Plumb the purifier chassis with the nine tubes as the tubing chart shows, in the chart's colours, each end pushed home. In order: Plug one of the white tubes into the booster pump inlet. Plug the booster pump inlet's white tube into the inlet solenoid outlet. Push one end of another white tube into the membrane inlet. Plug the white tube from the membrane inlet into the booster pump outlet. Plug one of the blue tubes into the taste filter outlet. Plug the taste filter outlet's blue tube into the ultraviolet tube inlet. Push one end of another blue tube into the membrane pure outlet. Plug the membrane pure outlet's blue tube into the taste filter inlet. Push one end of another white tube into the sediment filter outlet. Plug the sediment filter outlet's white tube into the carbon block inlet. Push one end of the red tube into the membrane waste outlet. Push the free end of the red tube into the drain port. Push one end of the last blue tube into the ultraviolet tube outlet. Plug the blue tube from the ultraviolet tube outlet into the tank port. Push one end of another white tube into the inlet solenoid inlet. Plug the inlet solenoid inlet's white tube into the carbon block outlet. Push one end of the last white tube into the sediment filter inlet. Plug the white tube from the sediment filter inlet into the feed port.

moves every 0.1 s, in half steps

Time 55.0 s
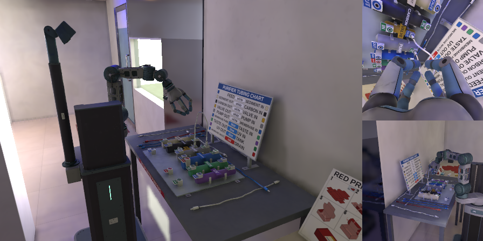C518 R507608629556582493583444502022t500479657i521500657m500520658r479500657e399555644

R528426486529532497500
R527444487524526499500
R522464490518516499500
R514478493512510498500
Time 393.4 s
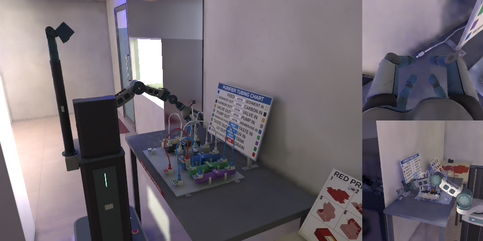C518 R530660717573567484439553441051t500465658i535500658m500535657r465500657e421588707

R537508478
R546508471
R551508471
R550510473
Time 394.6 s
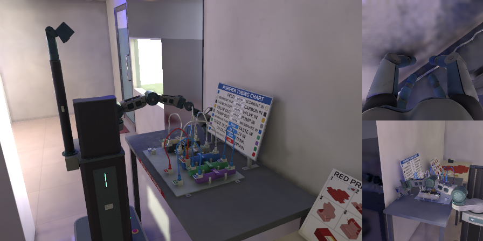C518 R560670700572567483438552441050t500466658i535500658m500535657r465500657e446605696

R514524493
R507518499
R504514500t500497500
Rt500496501
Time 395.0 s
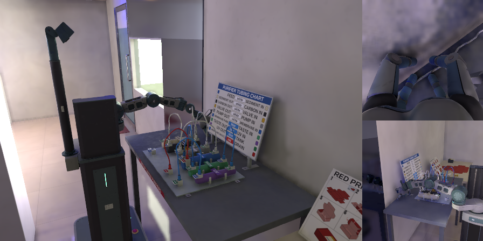C518 R561673699573567484439553441048t500468656i535500658m500535657r467500657e448608695

Rt500495501
Rt500495502
Rt500494502
Rr497500501
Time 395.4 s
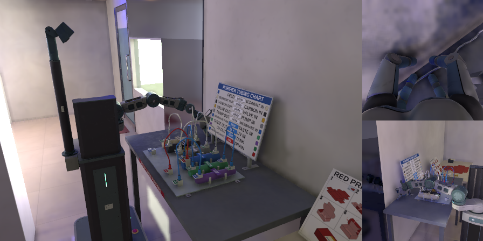C518 R561673699573567484439553441048t500468657i535500658m500535657r467500657e448608695

R501508503t500506501i490500500m500491500r508500501
R500512504t500510501i488500500m500488500r510500501
R499516504t500511500i488500500m500488500r511500500
Rt500513500i487500500m500488500r512500500
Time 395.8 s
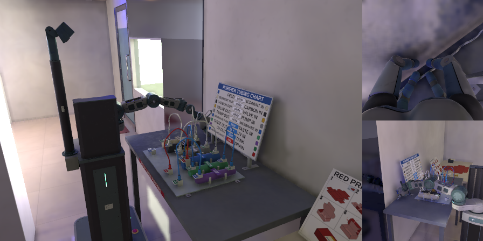C518 R561675699572567484438552441028t500478657i524500658m500524658r478500657e448609695

R496508500t500508500m500490500r507500500
R497508503t500505498i492500497m500492497r507500497
R496506500t500511494i482500491m500482491r517500491
R496506500t500517490i474500484m500473483r527500484
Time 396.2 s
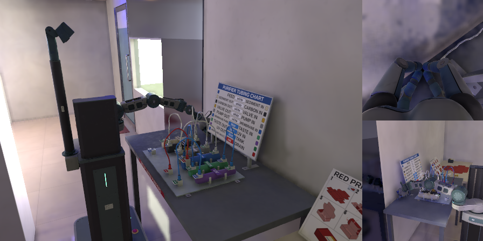C518 R560676699572567484438552441006t500488654i510500654m500513655r490500653e448609696

R497504501t500517490i475500484m500473483r526500484
R497502501t500514492i480500486m500478486r521500487
R497502501t500495503i506500504m500505503r494500504
R497504501t500498501i500500501m500499500r499500501
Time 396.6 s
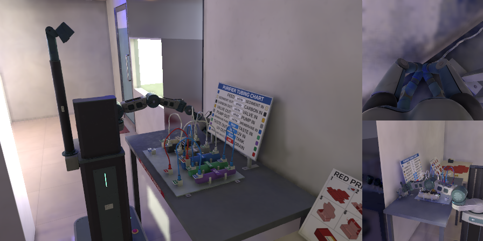C518 R560676700573567484438552441005t500487655i510500655m500512655r490500654e447609696

R496506500t500506497i489500494m500488494r510500494
R496508500t500515491i477500485m500477486r521500486
R495510502t500497502i503500502m500503502r496500503
Rt500503498i493500496m500493496r506500497
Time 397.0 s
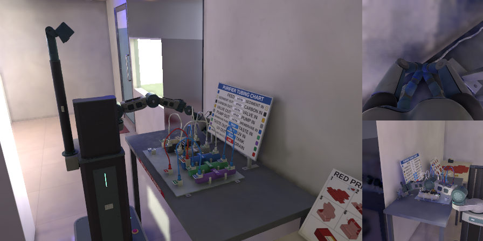C518 R560676700573566484439553441005t500487656i510500655m500511655r491500654e447609696

R495510502t500510494i483500489m500483489r516500490
Rt500516490i475500483m500476484r522500485
hold
Rt500514492i478500485
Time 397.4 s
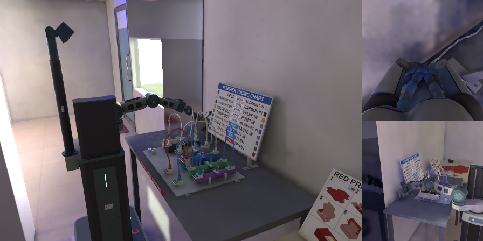C518 R559677700573567484439553441003t500489654i508500654m500511655r492500653e447609696

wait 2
R497508503
R495508507
R490508515
R485508526
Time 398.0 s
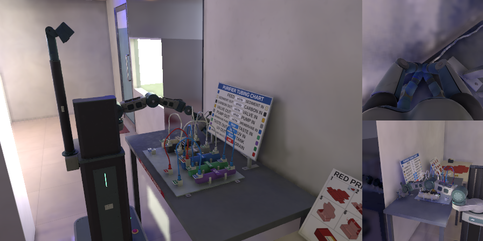C518 R559677701573567483438553441003t500489654i508500654m500511655r492500653e446609697

R481508537
R476508549
R468508558
R461508566
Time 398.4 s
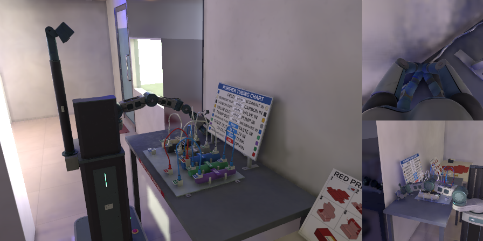C518 R553677710573567483438553441003t500489654i508500654m500511655r492500653e443609702

R456508571
R456508571
R455506570
R450506570
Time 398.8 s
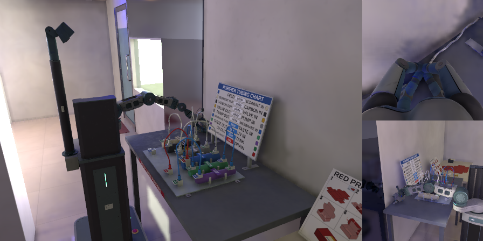C518 R545677724573567484439553441003t500489654i508500654m500511655r493500653e437609710

R448506570
R449506568
R448508565
R444506564
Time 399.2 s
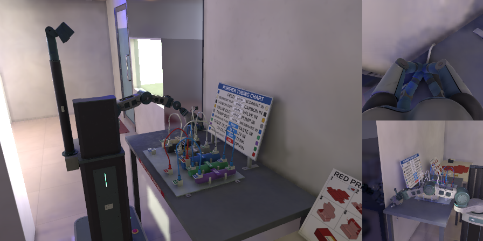C518 R535677737573567484439553441003t500489654i508500654m500511655r493500653e430609718

R440506562
R437506559
R434506551
R429506543
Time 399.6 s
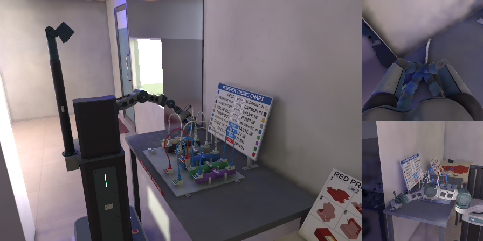C518 R522677748573567484439553441003t500489654i508500654m500511655r493500653e422608724

R423506530
R420506511
R424506495499496502500
R429506482499488504500
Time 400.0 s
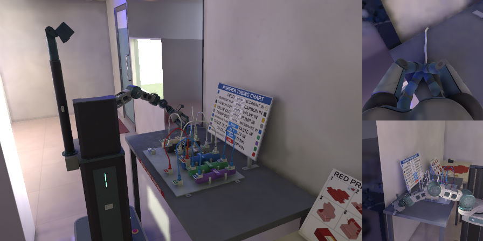C518 R507677750573566486441553440003t500489654i508500654m500511655r493500653e410601727

R439506475499482504500
R448506475499476504500
R453506477499470502500
R456506476499468502500
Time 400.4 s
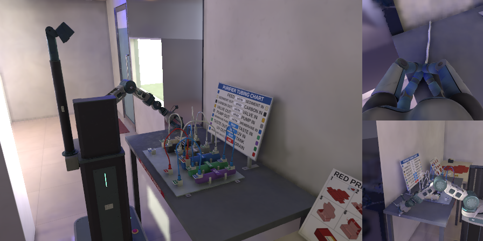C518 R497677746575566500453553429003t500489654i508500654m500511655r493500653e402589720

R451506472499474504500
R444506469499480504500
R437506464499488502500
R432506460
